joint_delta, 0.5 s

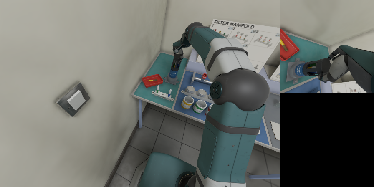R joints -22 30 68 41 -28, 694 252 216, 22 -22 -95, 72 69 1, 35, tips 14 12 124, 15 78 125, 6 45 62. Torso joints 472. Base. Camera 9 206 616, 57 27 -78, 43 -90 0

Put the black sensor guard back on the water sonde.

R527487528495999485t502516498i502483497m500500501 B500500500
